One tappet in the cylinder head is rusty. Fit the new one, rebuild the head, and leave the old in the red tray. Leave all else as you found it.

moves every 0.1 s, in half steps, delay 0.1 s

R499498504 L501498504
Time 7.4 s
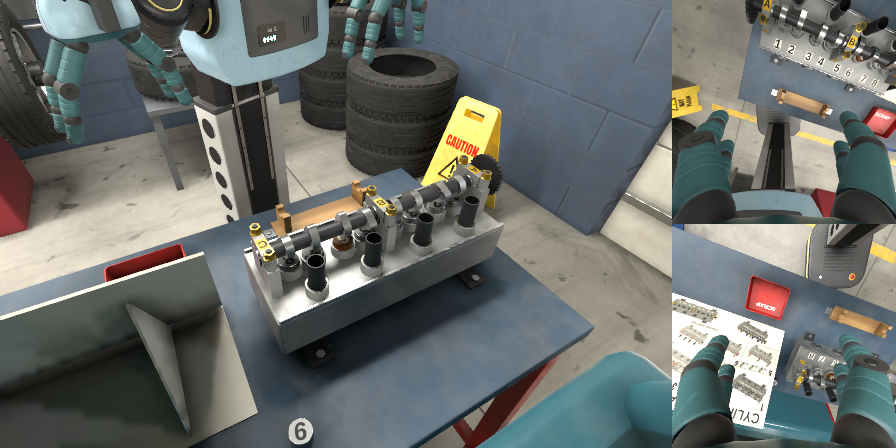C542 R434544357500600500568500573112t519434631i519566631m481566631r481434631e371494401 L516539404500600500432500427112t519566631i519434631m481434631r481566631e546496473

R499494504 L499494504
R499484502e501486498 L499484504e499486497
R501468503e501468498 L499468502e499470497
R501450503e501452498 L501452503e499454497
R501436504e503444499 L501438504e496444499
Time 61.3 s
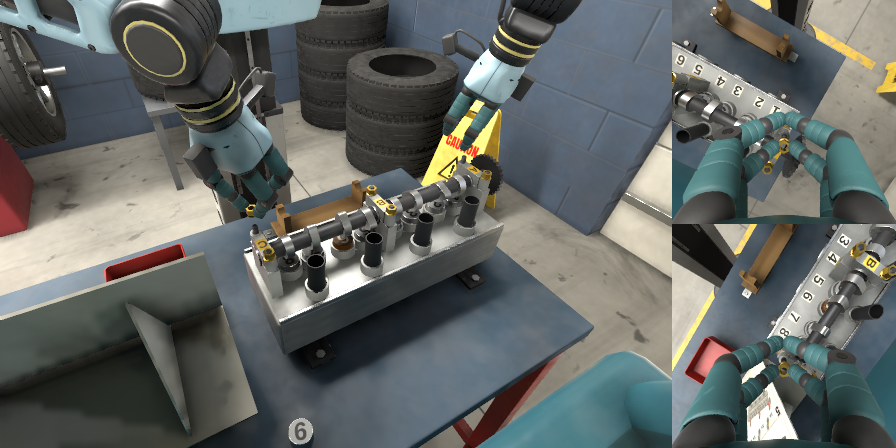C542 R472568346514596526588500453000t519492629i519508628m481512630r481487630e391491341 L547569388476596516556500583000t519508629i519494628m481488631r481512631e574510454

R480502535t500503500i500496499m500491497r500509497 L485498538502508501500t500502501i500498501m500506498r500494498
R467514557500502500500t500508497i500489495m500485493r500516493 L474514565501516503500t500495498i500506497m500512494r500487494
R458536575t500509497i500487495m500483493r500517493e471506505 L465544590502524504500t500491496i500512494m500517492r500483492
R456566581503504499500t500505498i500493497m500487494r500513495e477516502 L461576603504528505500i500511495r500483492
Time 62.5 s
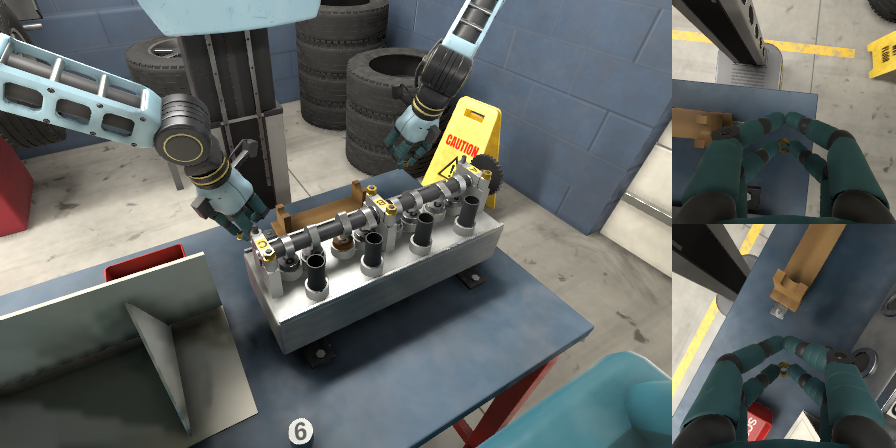C542 R457606374516595527586500448000t519494628i519506628m481511630r481488630e387509341 L532606430481593531585500553000t519507628i519495627m481488630r481512631e573515471

R488570518500502500500t500496502i500505502m500497499r500503499 L484574540t500501500i500500501m500508497r500491496
R493548510r500503499 L492552519500506500500t500505501i500494502m500503499r500497499
R498526503 L496528507
Rt500503498i500496498m500491496r500509496 Lt500501501i500498501m500505498r500494498
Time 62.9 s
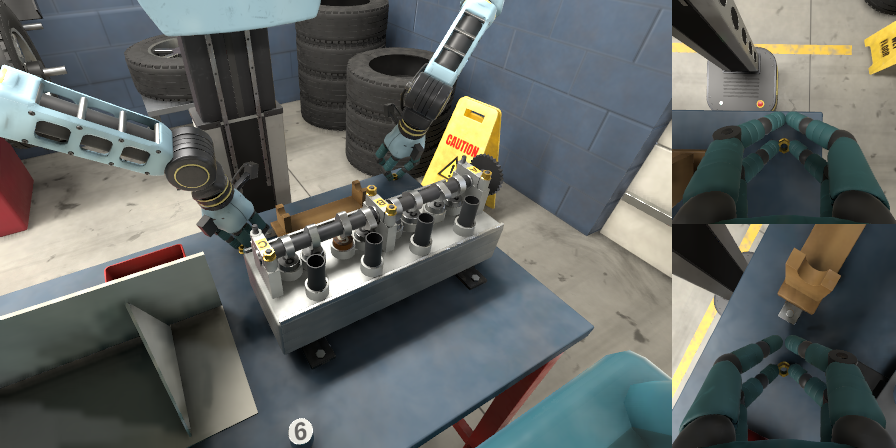C542 R455618377516595527585501448002t519491630i519509629m481512631r481487631e389518342 L529618436482593533588500547001t519510629i519493628m481488631r481513631e572520470

Rt500508496i500489494m500484493r500515493 Lt500495498i500506497m500512495r500487495
Rt500508496i500487494m500483492r500517493 Lt500491496i500512494m500517492r500482492
Rt500504498i500493497m500486494r500513494 Lt500493497i500511495
Rt500497502i500504502m500497499r500503499 Lt500497499i500505498m500513494r500486494
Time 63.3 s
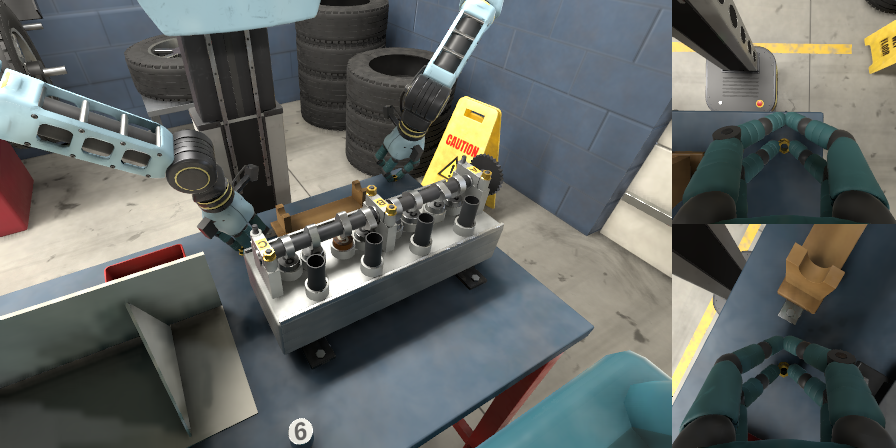C542 R455618377516595526585500447000t519494628i519506627m481512630r481488630e390519343 L529618437483593533588500547000t519507628i519495627m481488630r481512630e572521469

Rt500496502 Lt500504502i500495502m500503499r500496499
Rt500497501 Lt500504502i500494502
R500500500t500502499i500497499m500491497r500509497
Rt500508496i500489495m500485493r500516493 Lt500498499i500502499m500509497r500491497
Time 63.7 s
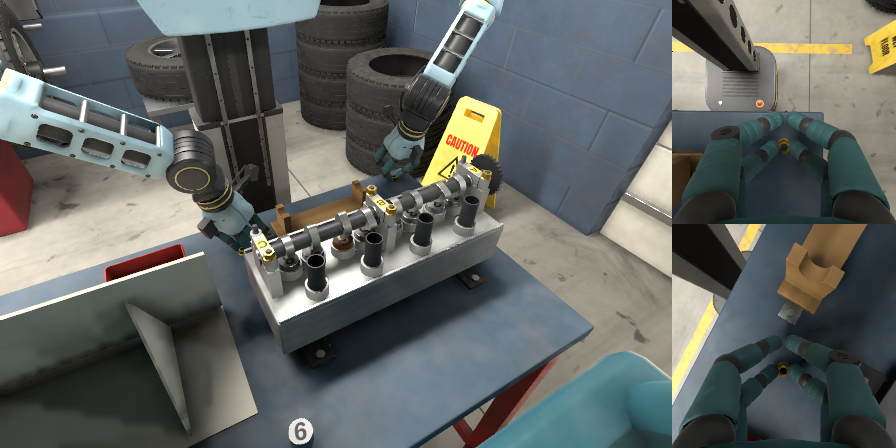C542 R455618377516595526585500447002t519491630i519509629m481512630r481486630e390519343 L529618437483593533588500547003t519510630i519491629m481488630r481513630e572521469

Rt500508496i500488494m500484492r500517492 Lt500492497i500511496m500515494r500484494
Rt500507497 Lt500492497i500512495m500517493r500483493
Rt500500501i500499499m500492497r500508497 Lm500516493
Rt500496502i500505502m500498499r500503499 Lt500501500i500501500m500508497r500491497
Lt500505501i500494502m500503499r500496499
